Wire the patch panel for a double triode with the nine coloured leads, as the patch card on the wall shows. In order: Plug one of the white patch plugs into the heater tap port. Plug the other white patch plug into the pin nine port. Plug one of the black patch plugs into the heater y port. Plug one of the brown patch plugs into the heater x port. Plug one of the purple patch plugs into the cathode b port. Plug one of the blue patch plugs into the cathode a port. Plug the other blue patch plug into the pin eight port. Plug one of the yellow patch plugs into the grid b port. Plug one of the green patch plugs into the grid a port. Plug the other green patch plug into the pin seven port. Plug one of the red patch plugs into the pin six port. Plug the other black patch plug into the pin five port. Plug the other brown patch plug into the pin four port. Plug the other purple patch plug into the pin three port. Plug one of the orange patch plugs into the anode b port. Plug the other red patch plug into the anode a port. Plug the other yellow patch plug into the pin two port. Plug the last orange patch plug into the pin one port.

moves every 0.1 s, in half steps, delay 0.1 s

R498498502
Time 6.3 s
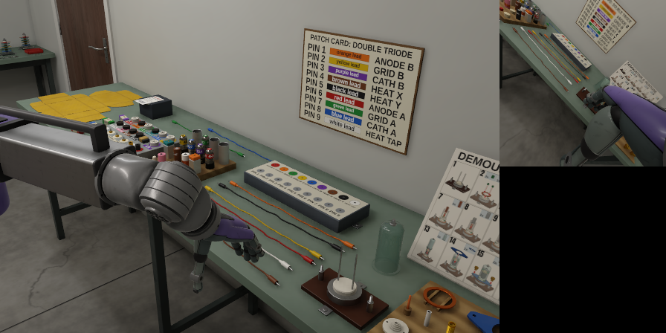C526 R485624403500600500563500577093t515490622i521603619m504605623r487605619l472601598e449575394

Rm500499500
Ri498500500m500485501r500493502l500498501
R500498502i496500500m500461494r500464501l501481507
Ri495500500m501442477r501442485l504457503
Rm502448466r503438464l509439482
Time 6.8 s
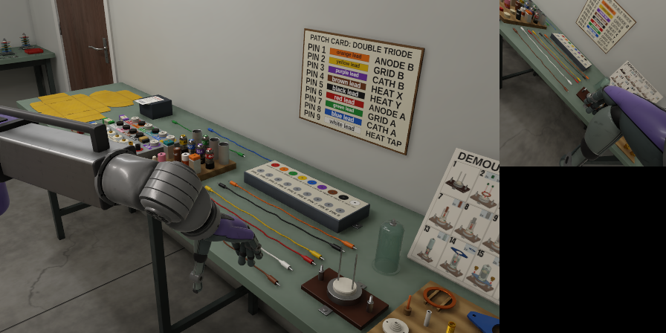C526 R485624403500600500563500577086t515490622i519603619m504579622r487584623l472591603e449575394

Rm502469470r504460461l509451468
Ri499500500m501488483r503483471l507473470
Rm501497493r501497489l503492483
Rm500499497r500499494
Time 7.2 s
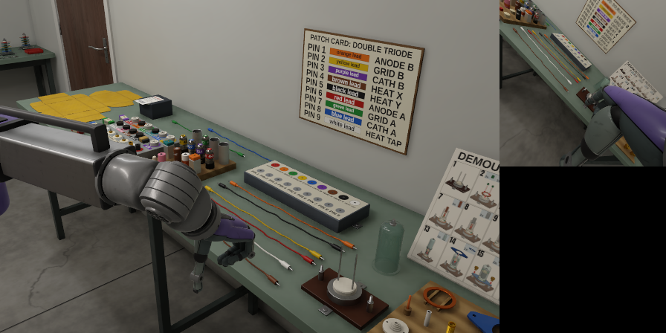C526 R485624403500600500563500577065t515490622i516603619m506537589r491532582l481534575e449575394

R498500520t500504500i500497501r500499497l501499497
R497504546t500508500i500494502
R496506580498500502500t500510500i499491503
R496510608498504502500t500511499i499490502
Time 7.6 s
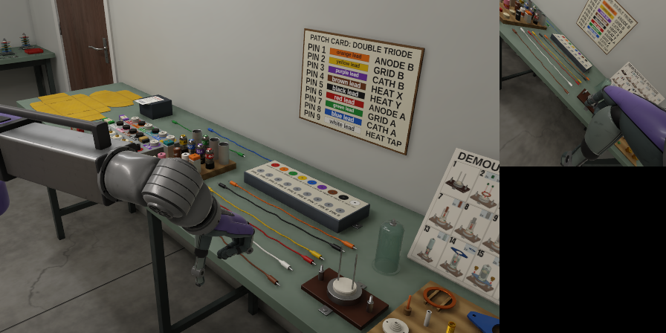C526 R484625409500600500563500577057t515495622i516599620m506537587r491532579l481532571e449576397

R497512628496508500500t500510496i499490497
R495512632496514498500t500511489i500490492
R495512630496518494500t500510487i500490487
R495512630496520492500t501510489i502490487
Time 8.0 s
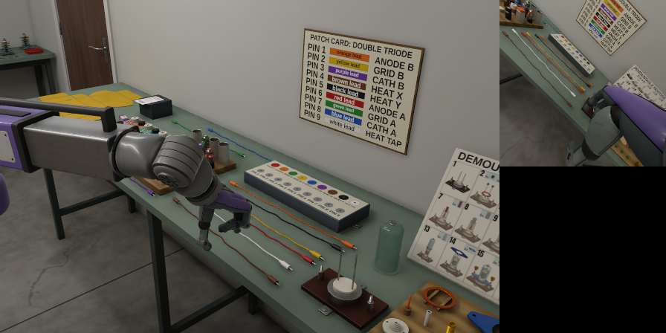C526 R484627434500600497569502573037t515510615i515586616m506537587r491531579l481532571e446578420

R493512630498522490500t501509492i502490491
R493512630500524490500t502510495i502490496
R493512630502524490500t501510497i501491499
R495512630504522492500t501508498
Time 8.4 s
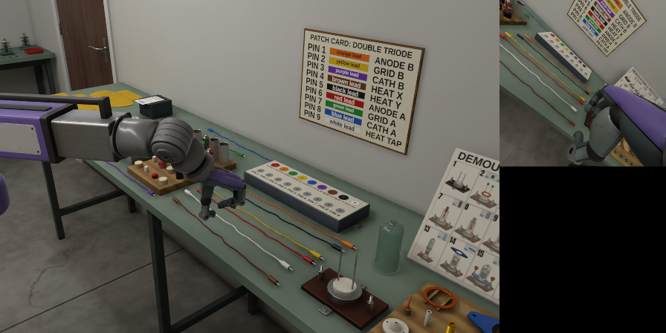C526 R483630460505600495579499561019t517521605i517574606m506536587r491531579l481532571e437581446

R495512630506520494500t500503499i500494499
R497514630508518498500i500496499
R497514630510514504500t500501500
R497512626512512510500t500502500i500499500
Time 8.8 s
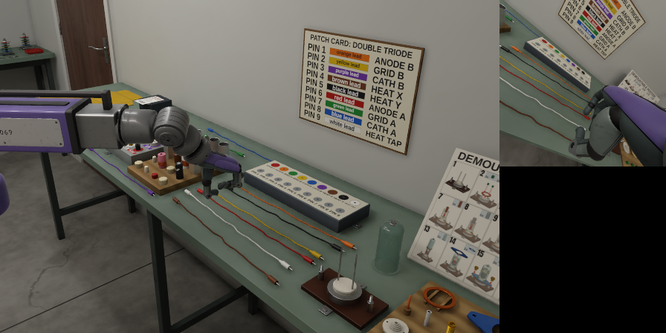C526 R482633486507600498587495549010t517526604i518567605m506536587r491531579l481532571e431584470

R497512626510510514500t500502499i501496498r500500499
R499512628508510518500t501509497i502489495m500499497r500499496l501500497
R499512628506510520500t500501500i500499500m500500501r500500499l501500500
R499512628506508522500i499504502m500500501
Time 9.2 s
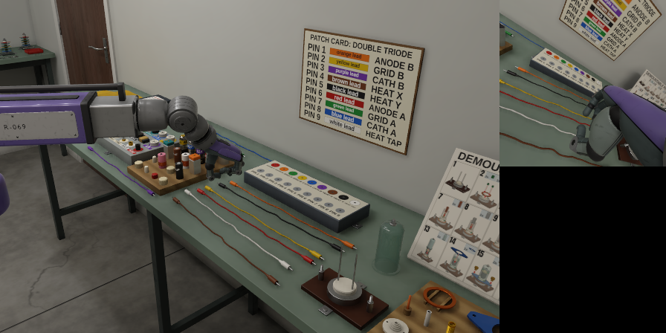C526 R481636512496600503591502542001t518532602i519560602m506536585r491531577l482532569e434586490

R499512628504508522500
R501512628500508522500
R499514628498508520500i500501500
R499514630498506516500
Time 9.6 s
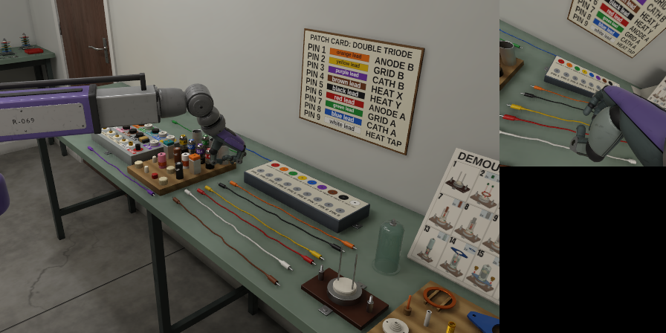C526 R481639539481598505592516536007t517529604i518566605m506536587r491531578l482532570e441586512

R497512628498504512500
R497512628498502510500
R497510612498500506500
R498508590498498504500
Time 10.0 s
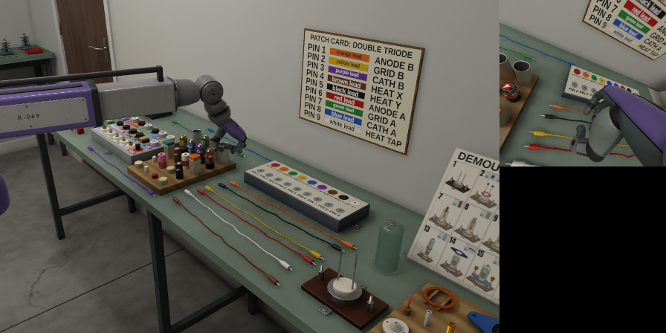C526 R480642565473596503591525534007t517529604i518566605m506536587r491531578l482532570e446587537

R497504556
R497502524
hold
hold
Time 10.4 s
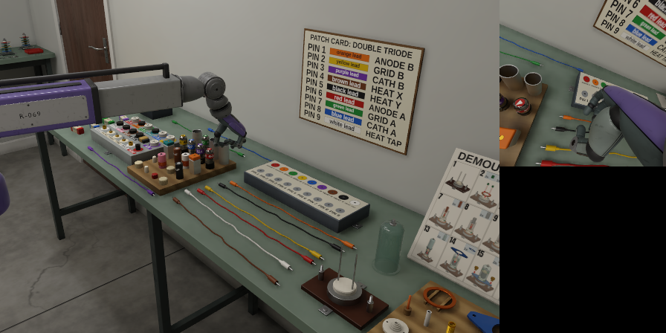C526 R480643575471596502590526534007t517529604i518566605m506536587r491531578l482532570e448587549

hold
hold
hold
R498496496
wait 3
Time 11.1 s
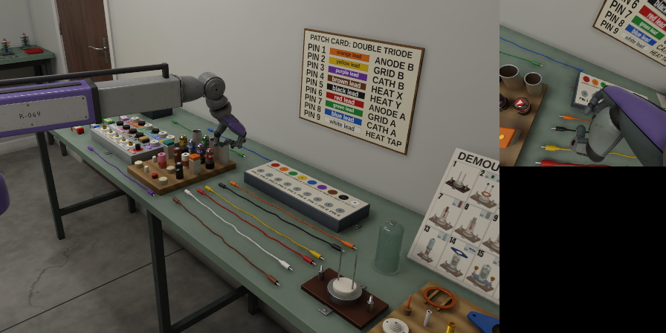C526 R480643574472596502590526534007t517529604i518566605m506536587r491531578l482532570e448587548

B500499500
B499493500
R500498498 B497483500
B494471500
